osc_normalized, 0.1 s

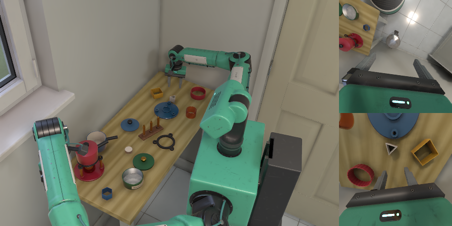R 413 -785 865, 0 0 -100, 99 11 0, 50. L 551 218 1201, 0 0 -100, 0 100 0, 110. Base. Camera 59 893 2193, 16 -73 -67, -97 -26 4

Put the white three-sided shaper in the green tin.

[-0.001, 0.054, -0.004, 0.029, 0.007, 0.014, 0.09, 0.000, 0.000, 0.000, 0.000, 0.000, 0.000, -1.00, 0.000, 0.000, 0.000]
